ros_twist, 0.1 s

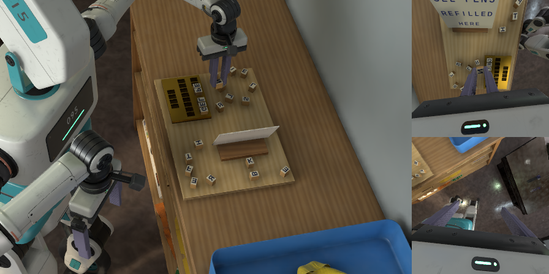R 316 -197 310, 0 0 -100, 0 -100 0, 128. L 349 450 144, 1 0 -100, -72 -69 0, 21. Base. Camera 706 -800 1507, -18 60 -78, 93 37 7

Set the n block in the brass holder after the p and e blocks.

right_twist: {linear: {x: 0.000, y: 0.000, z: 0.000}, angular: {x: 0.00, y: 0.00, z: 0.00}}
right_gripper: {position: 0.128}
left_twist: {linear: {x: -0.187, y: 0.135, z: -0.136}, angular: {x: 0.05, y: 0.01, z: -0.25}}
left_gripper: {position: 0.000}
cmd_vel: {linear: {x: 0.000, y: 0.000}, angular: {z: 0.00}}
